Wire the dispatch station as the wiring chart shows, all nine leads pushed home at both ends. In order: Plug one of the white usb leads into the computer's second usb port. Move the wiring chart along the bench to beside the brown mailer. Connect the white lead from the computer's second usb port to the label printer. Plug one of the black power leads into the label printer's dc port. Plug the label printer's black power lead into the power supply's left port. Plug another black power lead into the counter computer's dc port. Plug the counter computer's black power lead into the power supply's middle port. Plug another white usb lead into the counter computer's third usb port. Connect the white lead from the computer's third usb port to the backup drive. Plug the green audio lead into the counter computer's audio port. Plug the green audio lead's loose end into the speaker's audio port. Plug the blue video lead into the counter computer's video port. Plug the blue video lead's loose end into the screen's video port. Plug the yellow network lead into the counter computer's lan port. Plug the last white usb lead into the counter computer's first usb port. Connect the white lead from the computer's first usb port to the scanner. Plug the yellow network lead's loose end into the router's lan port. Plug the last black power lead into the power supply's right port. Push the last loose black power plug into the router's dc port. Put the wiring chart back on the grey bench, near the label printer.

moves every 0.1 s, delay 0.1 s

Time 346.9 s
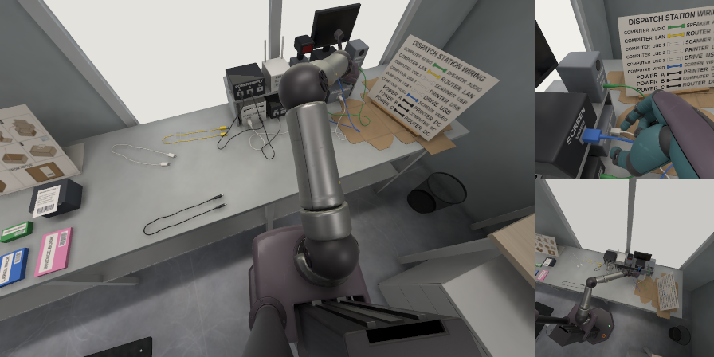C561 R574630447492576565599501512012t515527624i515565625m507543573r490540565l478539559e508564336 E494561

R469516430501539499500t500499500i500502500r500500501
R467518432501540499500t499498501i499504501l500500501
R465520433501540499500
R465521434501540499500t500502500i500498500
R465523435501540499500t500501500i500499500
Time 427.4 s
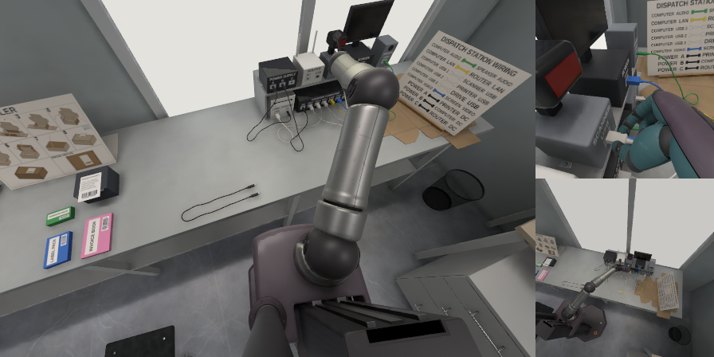C561 R577635463483576563596500527003t517534623i516559625m507545562r490543555l478542551e552567338 E494561

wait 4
R503500497
hold
hold
R503499497
hold
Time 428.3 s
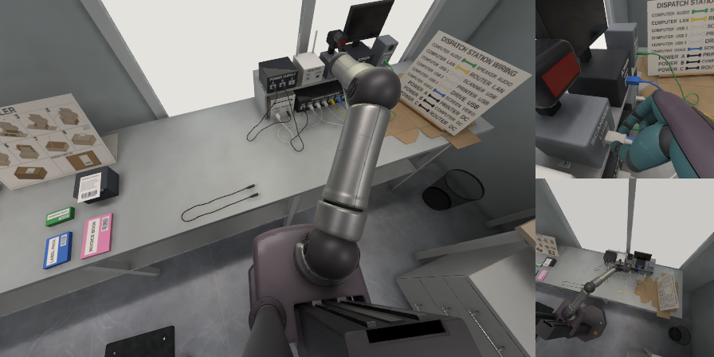C561 R577636463482575563596500528004t518533624i516558625m507545562r490543555l478542551e552567338 E494561

hold
R500499499500500500500t504533485
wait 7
Rt503526490i505474488
Rt501509498i501491497
Rt500499500i500501500
Rt500497500i500503500
Rt500496500i500505500
Rt499495500i499508500m500499505r500498504l501498503
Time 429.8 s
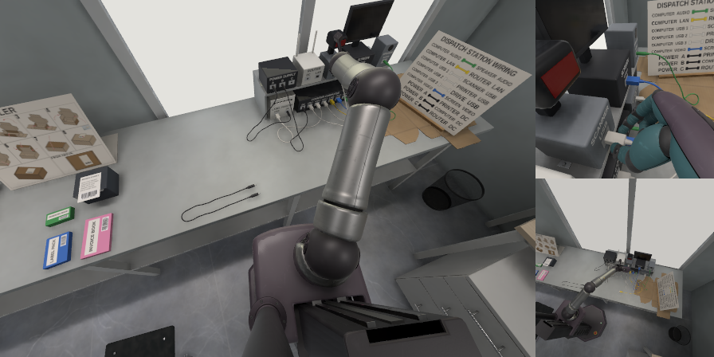C561 R577636463482576563596500528008t517529624i516560625m507545562r490543555l478542551e552567338 E494561

Rt498496500i499506500m500499504l500499503
Rt498499500m499499508r500498507l501498505
R500497497m499500504r500500504l500499503
R504487487r500500502
R511477473500499500500m500500502r500500502l500500502
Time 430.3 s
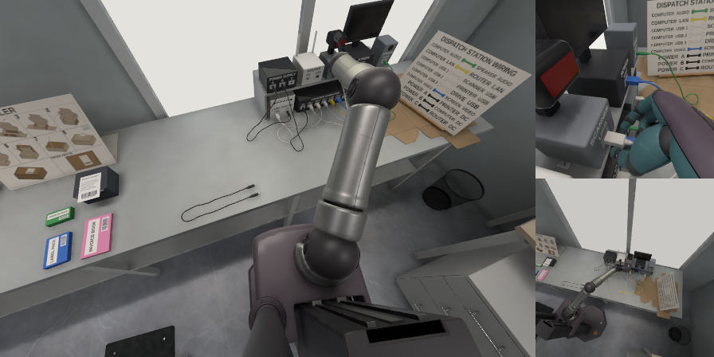C561 R577635462482576563596500528014t515526624i515567626m506544570r490541562l478540556e552566337 E494561

R520475453500491500500
R527481439500481500500t500501500i500498500m500500504r500499503l501500503
R528494435500474501500i500499500m500500502r500500502
R526505439500470501500m500500502r500500502
R522512445500469501500m500500502r500500501e593511437
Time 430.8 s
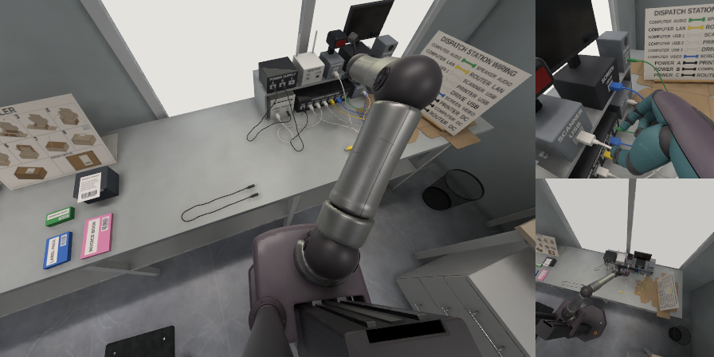C561 R585630445471576559590500544013t515527624i515567626m506543573r490541565l479539559e566552320 E494561

R521514449501468500500e604535434
R521514451501468500500i500499500m500500501e607559430
R522515451502466500500e606587428
R524517451502463501500e594610431
R526520452503460502500
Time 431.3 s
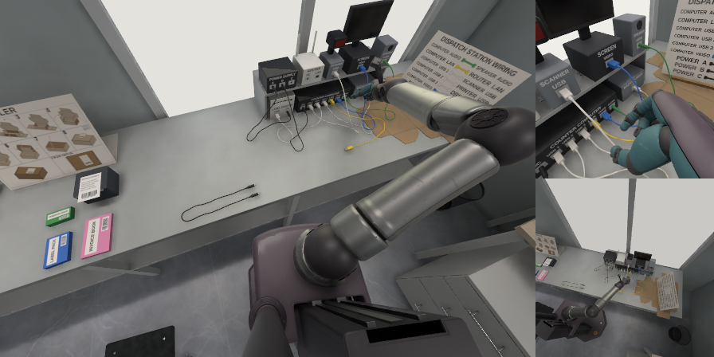C561 R592638425450577541565502576013t515527624i515566626m506543574r490541566l479539559e603573296 E494561

R526524455503459502500
R523530459503458502500
R519535465502458502500
R515539469502458502500
R513542473501458502500
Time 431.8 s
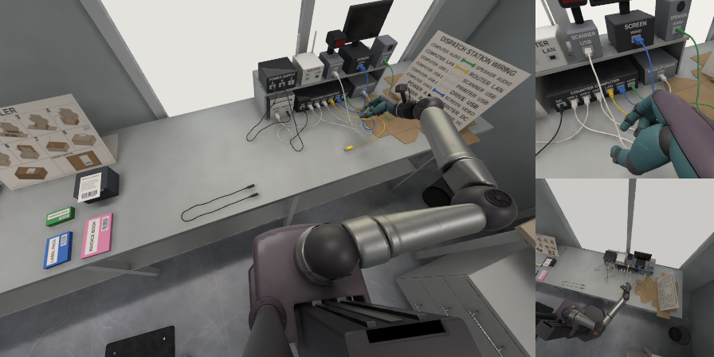C561 R600648409436576511518501598013t515527624i515566626m506543574r490541566l479539559e615609290 E494561

R511547475501458502500
R510552477500460501500
R507553481500468501500
R504550487500478501500
R501537492
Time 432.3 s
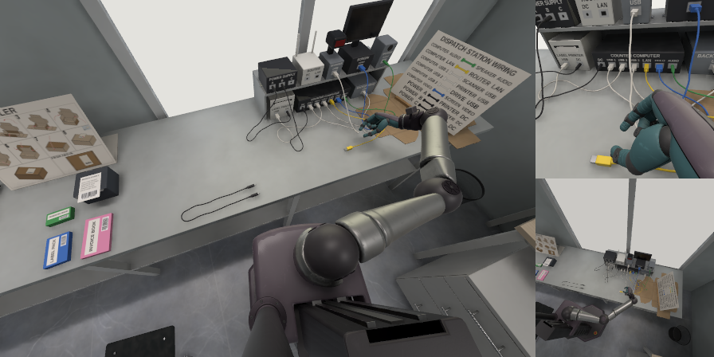C561 R604667399437575479469500595013t515527624i515566626m506543574r490541566l479539559e607622308 E494561

hold
R499509497
R499503498
hold
hold
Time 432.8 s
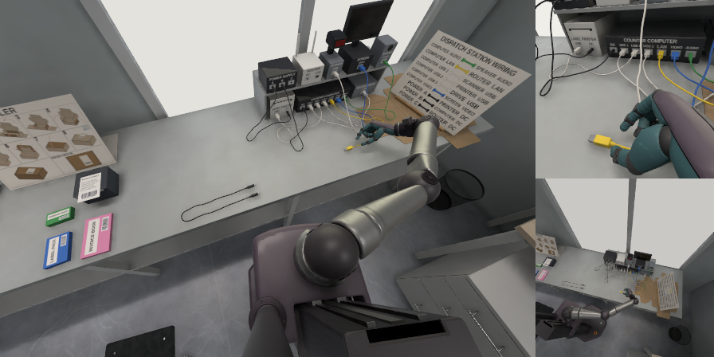C561 R605674398438574475462500593013t515527624i515566626m506543574r490541566l479539559e605625312 E494561

hold
hold
R499499500
R497499500
hold
R497498500
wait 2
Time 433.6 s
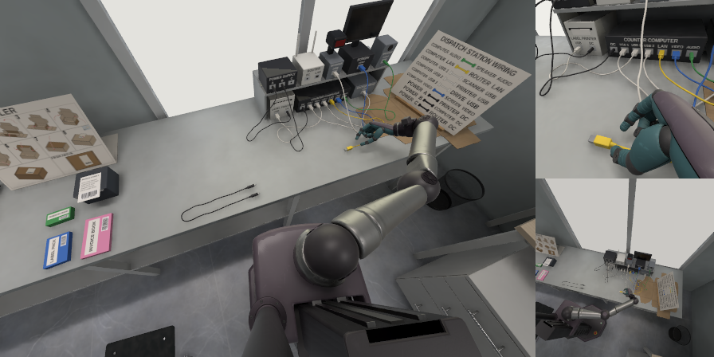C561 R604674398438574475462500593013t515527624i515566626m506543574r490541566l479539559e605625312 E494561

R499499499
hold
R498500498
R490508495e505509488
R481517492
R477523490
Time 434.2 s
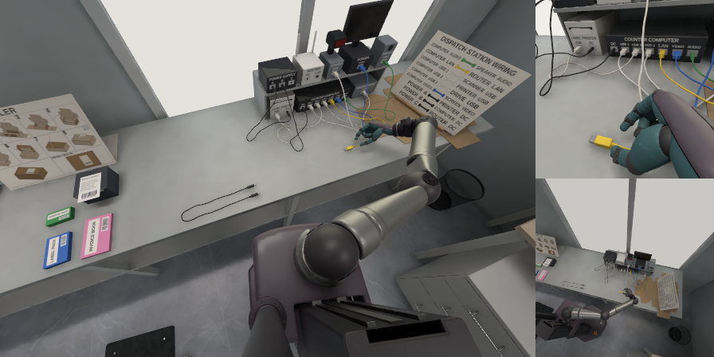C561 R602676398438574474462500592013t515527624i515566626m506543574r490541566l479539559e606627309 E494561

R479525491
R485519493
hold
R496504498
Rt500504500i500495500
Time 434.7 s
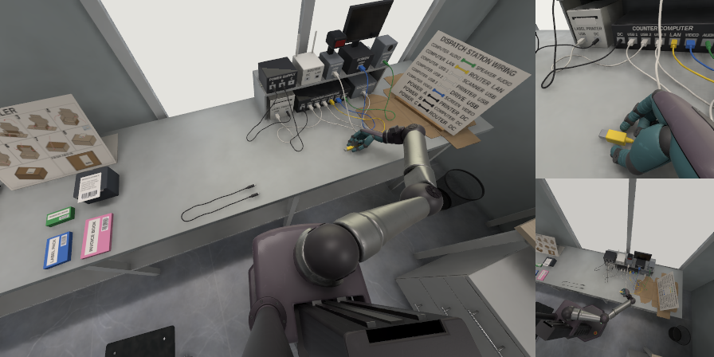C561 R597683395438574475462500593012t515527624i515566626m506543574r490541566l479539559e608630304 E494561

hold
Rt500505500i501494500
Rt500504500i501494500
Rt499504500i500494500
Rt499500500i500498500
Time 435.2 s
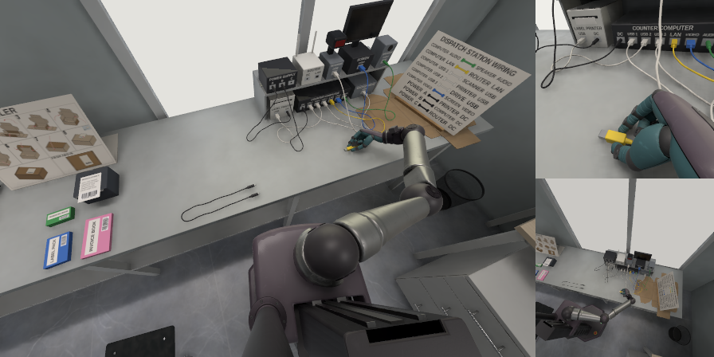C561 R597683396438574475462500593005t516532625i516559626m506543574r490541566l479539559e607630304 E494561

Rt500506498i501494497m500500499r500500499l500500499
Rt500511496i502489495m500500497r500500497l500500497
Ri501490496
Rt500506498i501495498m500500497r500500497
Ri501495499m500500497r500500497l501501498
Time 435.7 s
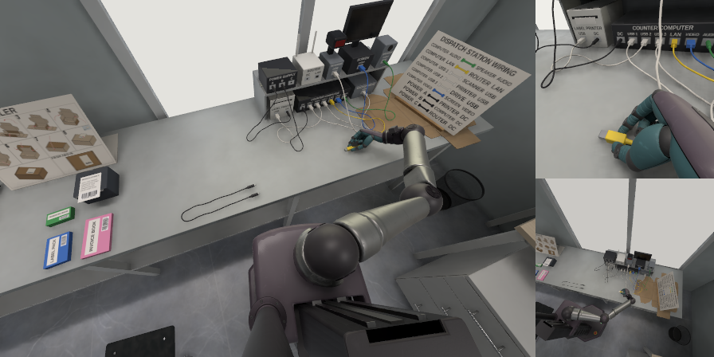C561 R597683396438574475462500593003t516533624i516558625m506544571r490540563l479539557e608630304 E494561

Rm500500497l501501498
Rm500500497r500500497l501501498
Rm500500497r500501497l500500498
hold
R499498499t500507498i501492497m500501498l500500499
R499486499t500510497i501489496m500501498r500501498l500501499
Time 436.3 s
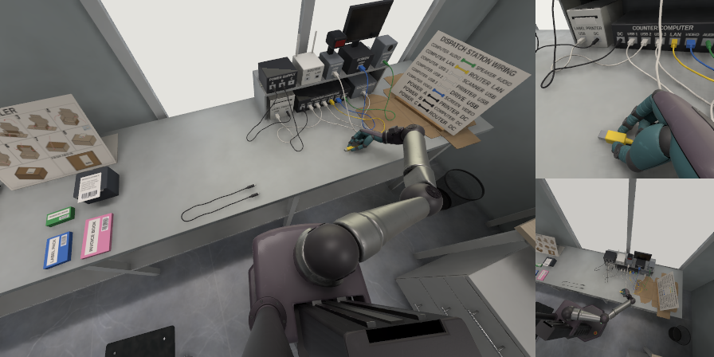C561 R597683396438574475462500593004t516533624i516559626m506544567r490541559l479540553e608630304 E494561

R499470499500501499500m500500497l500501498
R495451504500507499500t501511497m500500497
R490439509500514499500r500501499e516472474
R484440516500523500500
R479447521500530500500
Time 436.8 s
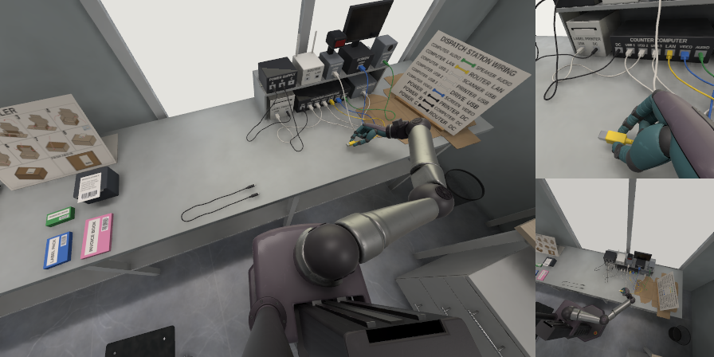C561 R595670397437575479469500595004t515533624i516558625m507545563r490542557l478541551e612622298 E494561

R475458525500535500500
R473465526500537501500t501513496i502487495
R471470527501538501500t502516495i503484494r499501499
R471472527501538500500t502518494i503482493
R470474527501538500500t503521493i504480492e485413507
